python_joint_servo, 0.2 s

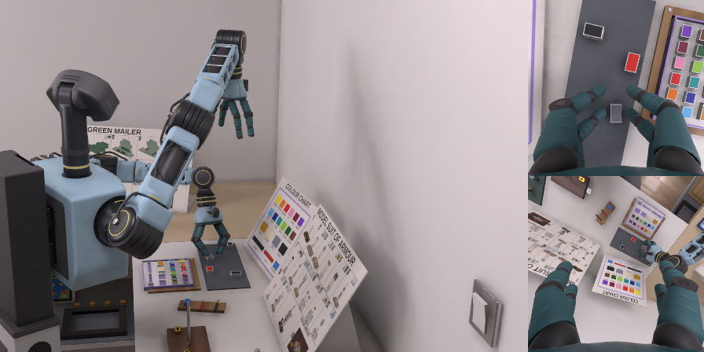R joints 142 -7 -125 32 -30 116 127, 472 -32 464, 0 0 -100, 0 100 0, 112, tips 19 -66 131, 19 66 131, -19 66 131, -19 -66 131. L joints 74 37 -81 78 98 -79 21, 526 126 42, -11 -35 -93, -95 30 0, 27, tips 19 21 131, 19 -22 131, -19 -22 131, -19 22 131. Torso joints 643. Base. Camera -627 -1516 931, 60 73 -31, 78 -63 2
right.servo_j([2.475, -0.124, -2.175, 0.560, -0.528, 2.017, 2.210])
right.gripper.move(0.112)
right.move_thumb(0.019, -0.066, 0.131)
right.move_index(0.019, 0.066, 0.131)
right.move_middle(-0.019, 0.066, 0.131)
right.move_ring(-0.019, -0.066, 0.131)
left.servo_j([1.298, 0.641, -1.415, 1.362, 1.703, -1.376, 0.364])
left.gripper.move(0.027)
left.move_thumb(0.019, 0.021, 0.131)
left.move_index(0.019, -0.022, 0.131)
left.move_middle(-0.019, -0.022, 0.131)
left.move_ring(-0.019, 0.022, 0.131)
torso.move(0.643)
base.move(0.000, 0.000, 0.000)

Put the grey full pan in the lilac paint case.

left.servo_j([1.291, 0.634, -1.446, 1.356, 1.697, -1.337, 0.368])
left.move_index(0.019, -0.021, 0.131)
left.move_ring(-0.019, 0.021, 0.131)
